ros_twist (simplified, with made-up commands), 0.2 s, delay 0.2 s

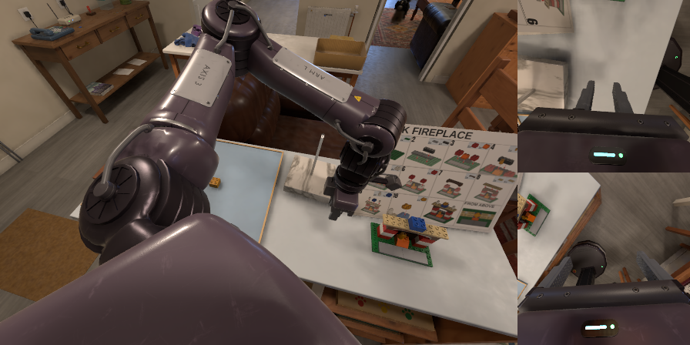R 471 -304 352, 3 -1 -100, -10 -100 1, 110. L 433 175 125, 1 0 -100, -79 -61 0, 30. Base. Head 54 50. Camera 101 61 634, 37 51 -77, 81 -59 0

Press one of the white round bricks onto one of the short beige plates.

right_twist: {linear: {x: 0.000, y: 0.002, z: 0.000}, angular: {x: 0.00, y: 0.00, z: 0.00}}
right_gripper: {position: 0.110}
left_twist: {linear: {x: -0.169, y: 0.171, z: -0.029}, angular: {x: 0.00, y: 0.00, z: 0.00}}
left_gripper: {position: 0.030}
cmd_vel: {linear: {x: 0.000, y: 0.000}, angular: {z: 0.00}}
head: {pan: 0.00, tilt: 0.00}
